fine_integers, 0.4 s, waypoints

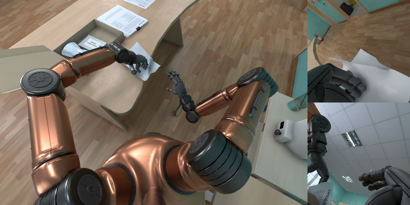R 436 -204 775, 87 42 -26, 32 -8 95, 81, tips 12 -10 103, 17 89 104, 3 90 106, -10 90 102. L 562 -90 763, 1 0 -100, -46 89 0, 21, tips 12 -23 104, 18 -57 106, 3 -57 105, -10 -56 102. Camera 40 -16 1401, 43 -12 -90, -26 -97 0
43640,-20391,77498,13206,16789,14719,8060,1239,-1020,10325,1743,8915,10419,326,8990,10568,-1046,9014,10170,56178,-8985,76271,-7501,30458,-62,2135,1240,-2317,10410,1787,-5688,10553,260,-5736,10537,-1037,-5598,10236

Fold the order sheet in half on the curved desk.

43656,-20382,77424,13209,16792,14717,8060,1229,-1122,10304,1737,8891,10359,330,9010,10565,-1043,9033,10164,56546,-8553,75941,-6192,30711,13,2883,1243,-1679,10506,1787,-5988,10653,362,-5610,10536,-1035,-5606,10233
